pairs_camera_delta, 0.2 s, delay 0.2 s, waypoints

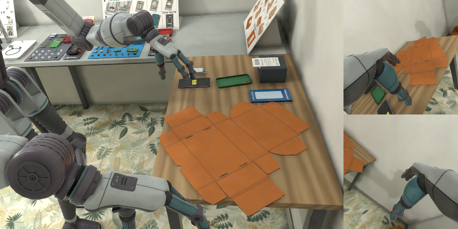R -13 219 558, 35 83 44, 93 -27 -23, 119, tips 21 -14 152, 30 130 154, 6 130 155. L 15 -151 1201, 30 83 47, -73 -11 67, 119, tips 22 14 152, 30 -130 154, 6 -130 154. Base. Camera 1531, -11 -78 -62

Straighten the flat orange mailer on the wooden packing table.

R: position x=+38 y=+15 z=+33 rotation rx=+2.6 ry=-1.8 rz=+2.3 thumb thumb_x=+0 thumb_y=+0 thumb_z=+0 index index_x=+0 index_y=+0 index_z=+0 middle middle_x=+0 middle_y=+0 middle_z=+0 | L: position x=+0 y=+0 z=+0 rotation rx=+0.2 ry=-0.8 rz=+0.3 | base forward=+0 left=+0 turn_left=+0.0
